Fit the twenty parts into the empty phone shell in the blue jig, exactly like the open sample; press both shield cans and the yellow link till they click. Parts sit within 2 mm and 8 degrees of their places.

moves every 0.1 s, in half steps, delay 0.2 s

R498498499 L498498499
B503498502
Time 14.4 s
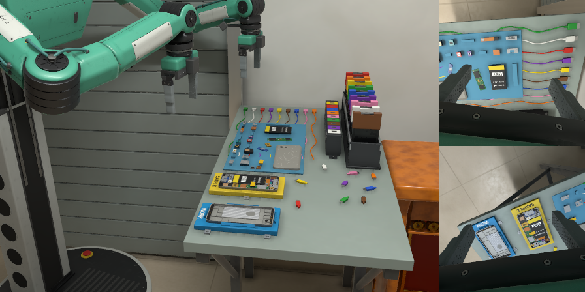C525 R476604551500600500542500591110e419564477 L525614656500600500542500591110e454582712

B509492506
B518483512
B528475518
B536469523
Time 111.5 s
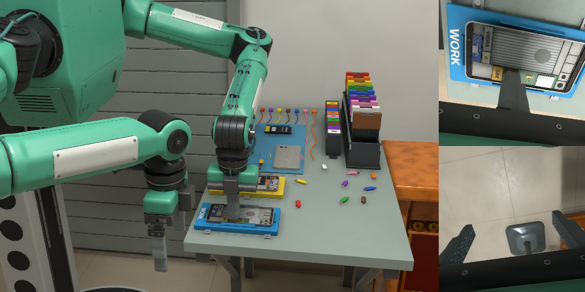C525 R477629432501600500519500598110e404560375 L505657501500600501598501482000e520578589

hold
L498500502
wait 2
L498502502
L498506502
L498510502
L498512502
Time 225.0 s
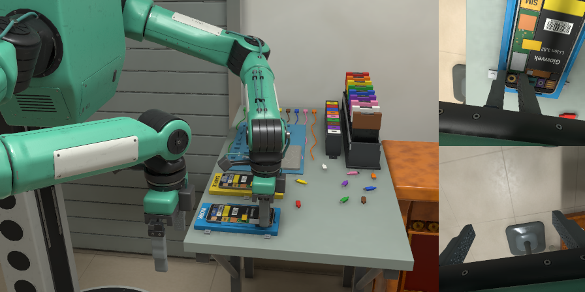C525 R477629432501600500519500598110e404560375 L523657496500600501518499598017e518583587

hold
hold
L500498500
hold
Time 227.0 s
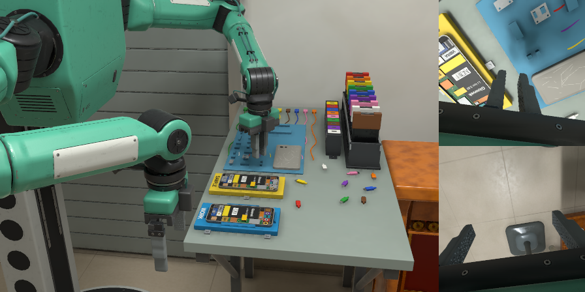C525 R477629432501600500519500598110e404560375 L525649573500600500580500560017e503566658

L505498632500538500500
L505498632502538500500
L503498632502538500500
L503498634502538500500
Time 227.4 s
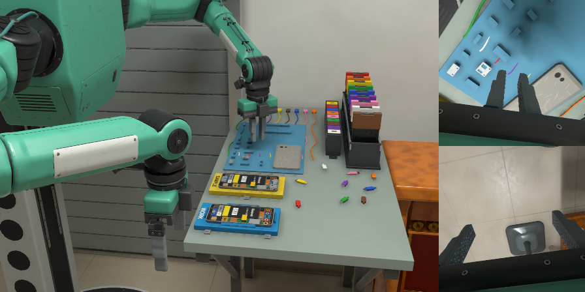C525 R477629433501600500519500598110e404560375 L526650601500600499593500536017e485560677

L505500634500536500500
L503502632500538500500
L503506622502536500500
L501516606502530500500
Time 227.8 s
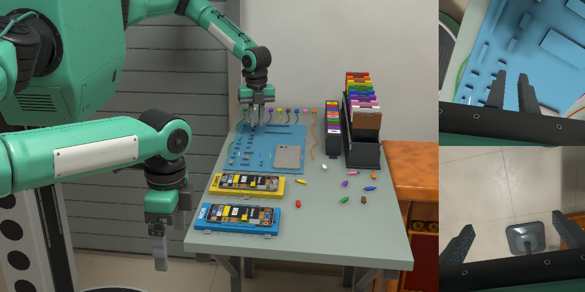C525 R477629433501600500519500598110e404560375 L527650629499600500600501509017e466556688

L501526580500524498500
L500536552500516498500
L498532528502508500500
L498516510
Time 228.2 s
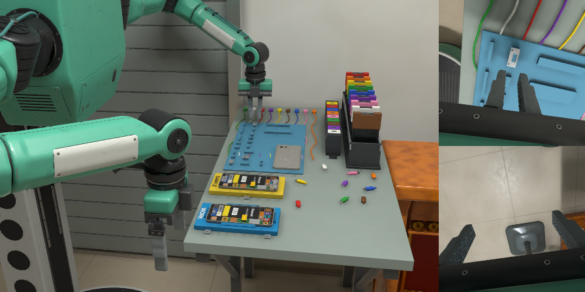C525 R477629433501600500519500598110e404560375 L528653652500600500599500487017e456555692

hold
hold
hold
L500498498
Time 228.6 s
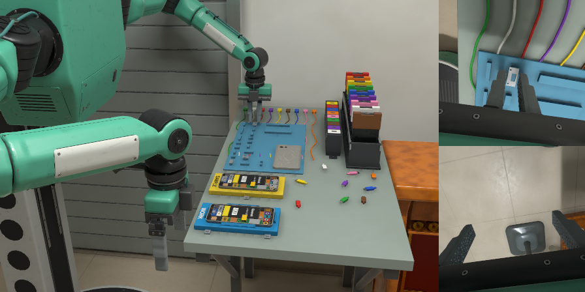C525 R477629433500600500519500598110e404560375 L528658656499600500599501483017e457556692

L500500498
L500502496500502500500
L498506496
L498510498
L498508500
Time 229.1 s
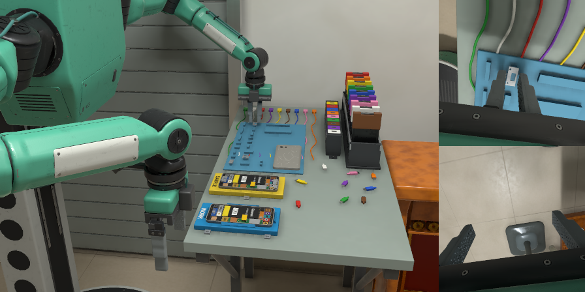C525 R477629433500600500519500598110e404560375 L528658655499600500598501483017e457556692

hold
hold
hold
hold
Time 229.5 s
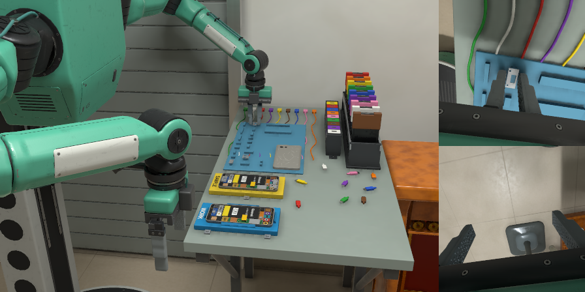C525 R477629433500600500519500598110e404560375 L528660655499600500598501482017e458556692

hold
L498498496
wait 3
L498496502
hold
L500498502500498500500
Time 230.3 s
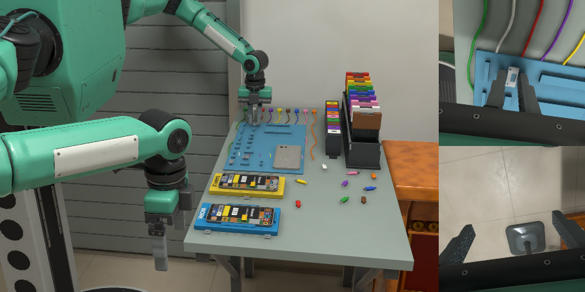C525 R477629433500600500519500598110e404560375 L528660655499600500598501482017e458556692

L500500500
hold
L498500500
hold
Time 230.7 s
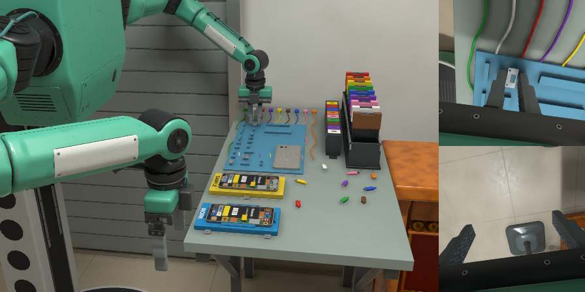C525 R477629433500600500519500598110e404560375 L528660655499600500599501483017e458556692

hold
hold
L498498500500500498497
hold
L498498500500500500497
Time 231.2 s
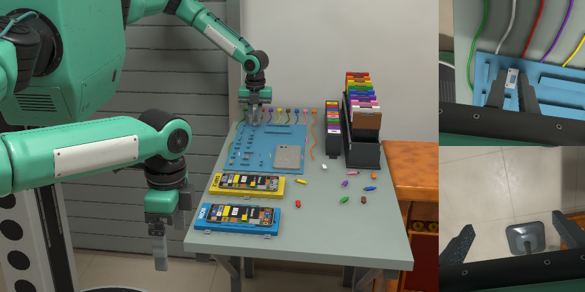C525 R477629433500600500519500598110e404560375 L528660655499600500599501483016e458556692

hold
hold
hold
hold
hold
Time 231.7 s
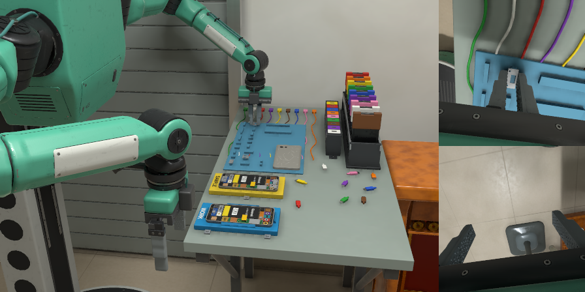C525 R477629433500600500519500598110e404560375 L528660655500600500599500483013e458556692

L498486500
L496474496
L492464480
L488460458
L481462428e514492498
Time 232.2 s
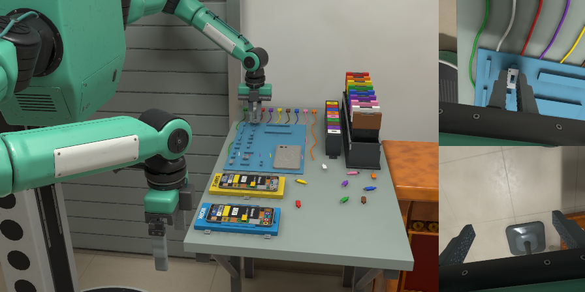C525 R477629433500600500519500598110e404560375 L528657654500600500599500483013e457556692

L475472400
L473482386
L467492380
L467496380498502500500
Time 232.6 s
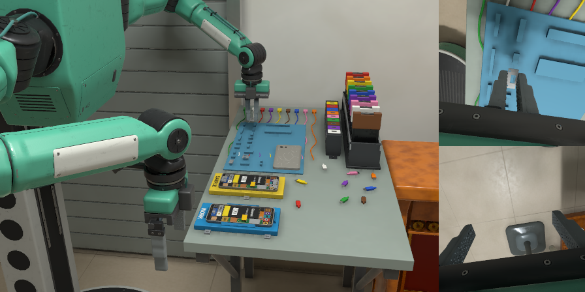C525 R477629433500600500519500598110e404560375 L524650638500600501599500483013e459554692

L467500380
L469500380e580518453
L469498380e587518443
L469498380e587520437
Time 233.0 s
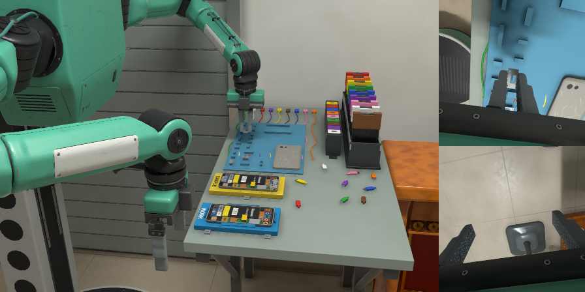C525 R477629433500600500519500598110e404560375 L517650612500600500598500482013e471558686

L467498380e587526427
L467498380e587528417
L467498380e583530411
L469498382e579528401
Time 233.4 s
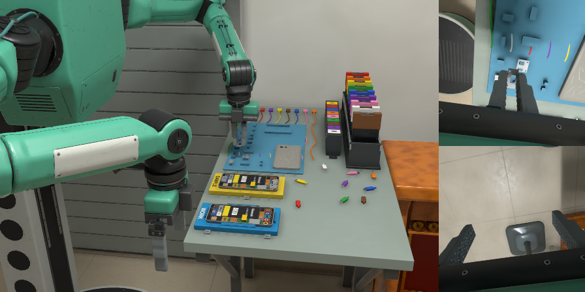C525 R477629433500600500519500598110e404560375 L511650586500600501598500482013e489562673

L469500382
L469498382500502500500
L467498382
L467498382
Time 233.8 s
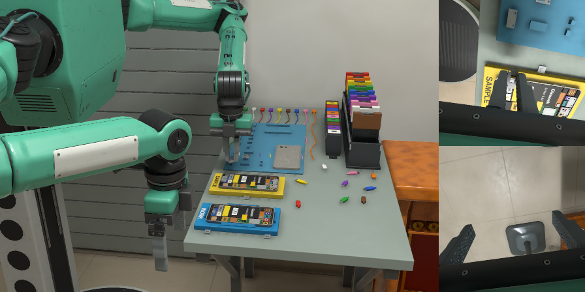C525 R477629432500600500519500598110e404560375 L505650560500600501598500482013e506568652

L467500382e539526376
L469500382e531520374
L471502384e521522376
L473508398e509526390
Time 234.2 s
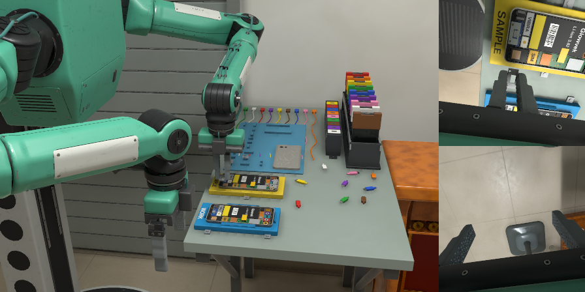C525 R477629432500600500519500598110e404560375 L499650535500600501598500481013e517575626

L477516418e501524412
L485524444
L490530468
L494520488
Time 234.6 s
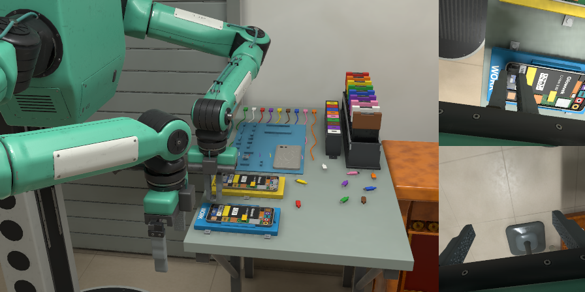C525 R477629432501600500519500598110e404560375 L494652514500600501598500481013e520580602

hold
hold
hold
hold
hold
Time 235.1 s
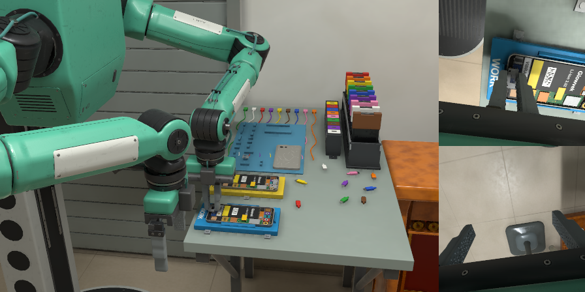C525 R477629432501600500519500598110e404560375 L493656511500600501598500481013e519583597

L500498504
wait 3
L498500502
L498502500
L498506500
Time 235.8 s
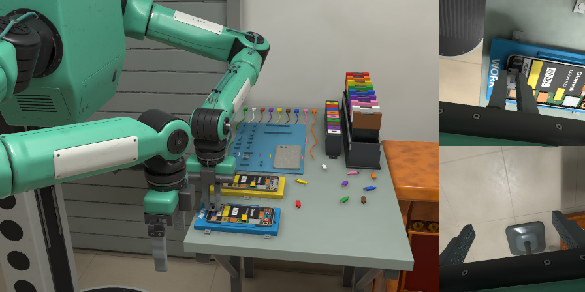C525 R477629432501600500519500598110e404560375 L493656511500600501598500481013e519583597

L500506502
hold
L498500502
L498500502
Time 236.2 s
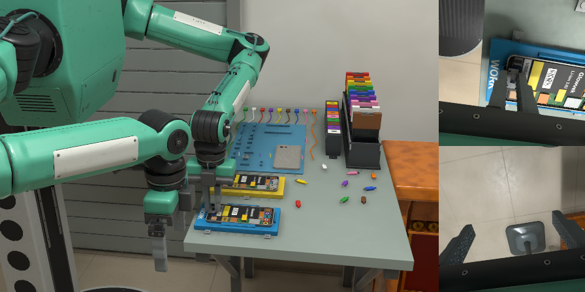C525 R477629432501600500519500598110e404560375 L493657511500600501598500481013e519583597

hold
hold
L498498502500500500504
hold
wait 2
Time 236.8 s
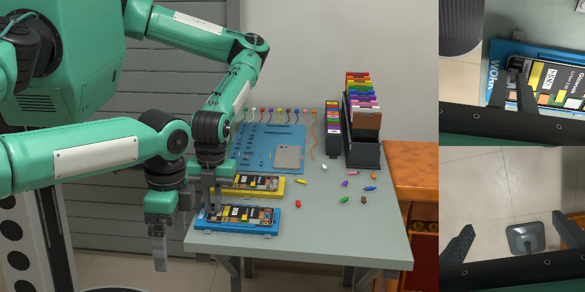C525 R477629432501600500519500598110e404560375 L493657511500600501598500481017e518583597

L500496502
L500486502
L498476502
L498482502
hold
